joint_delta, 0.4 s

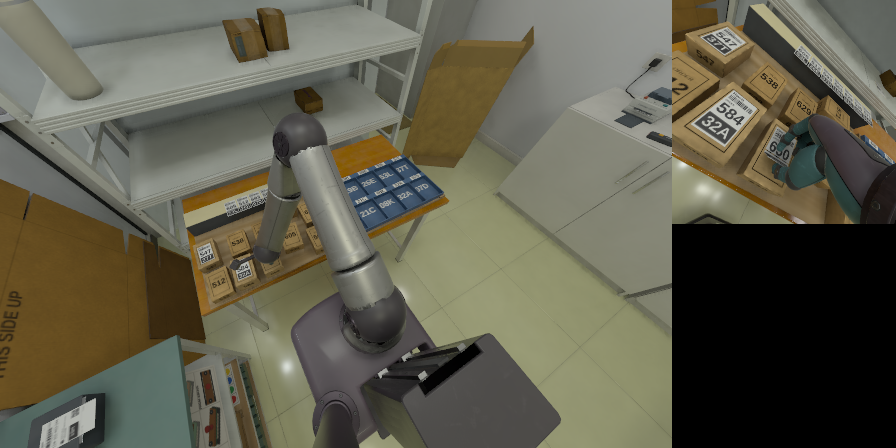R joints -2 55 28 119 51 -38 -42, 455 170 825, -9 0 -100, 100 2 -9, 9, tips 15 29 124, 21 62 125, 6 44 74, -10 40 66, -21 39 60. Torso joints 746. Base. Camera 4 120 1619, 49 -27 -83, -47 -88 0

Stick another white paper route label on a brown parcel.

R494500492491527522478502t500501500i499503501m500500499r500500500l500500500 B500500500
